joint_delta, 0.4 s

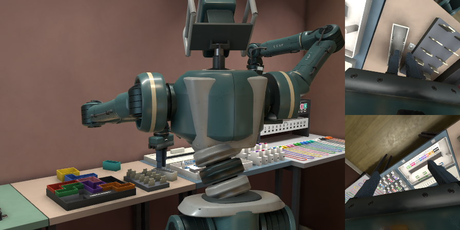R joints -19 132 30 112 -52 80 -143, 385 -288 317, 0 0 -100, 0 100 0, 110. L joints 75 29 -88 99 77 -87 109, 440 90 64, -1 0 -100, -63 77 1, 16. Torso joints 311. Base. Camera -1175 444 516, 96 -24 -15, -24 -97 0

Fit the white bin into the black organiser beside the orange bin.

L490500494498486511499500 B500500500
